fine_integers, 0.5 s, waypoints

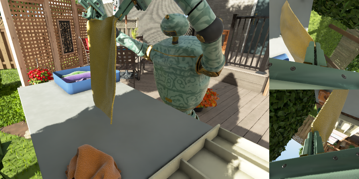R 653 -94 1253, 46 71 -54, -76 -1 -65, 3. L 646 125 1257, 65 -14 -75, 76 1 65, 3. Base. Camera 975 620 1232, -58 -72 -39, -78 62 1
65341,-9393,125306,-17369,12600,627,265,64640,12459,125703,18017,17208,5351,298,0,0,0

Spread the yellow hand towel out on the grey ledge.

65341,-9314,125324,-17349,12592,569,0,64653,12520,125722,17968,17176,5405,44,-2,-12,-1
